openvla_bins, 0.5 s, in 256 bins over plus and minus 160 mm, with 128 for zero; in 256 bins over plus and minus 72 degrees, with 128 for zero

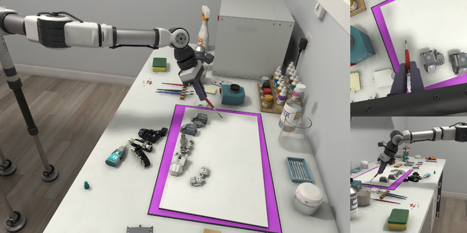R 99 -74 983, 41 81 42, -31 56 -77, 8. Camera 611, 3 -80 -60

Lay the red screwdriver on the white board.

111 149 150 134 119 141 0
